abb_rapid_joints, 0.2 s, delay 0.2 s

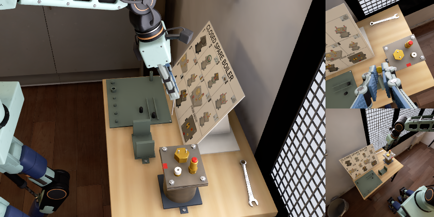R joints 62 29 78 101 -40 57 30, 564 -29 1117, 34 -1 -94, -5 -100 0, 12. Torso joints 360. Base. Camera 458 -718 1735, 8 71 -70, 100 -7 5
MoveAbsJ [61.8,29.0,77.8,101.2,-39.5,56.7,29.9], vmax, fine, tool0;
g_MoveTo 11.6;
Set_torso [360.4];
Set_base [0.0,0.0,0.0];

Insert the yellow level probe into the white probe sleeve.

MoveAbsJ [66.8,31.7,72.5,100.7,-43.2,53.2,30.3], vmax, fine, tool0;
g_MoveTo 0.0;
Set_base [0.0,-0.1,0.0];
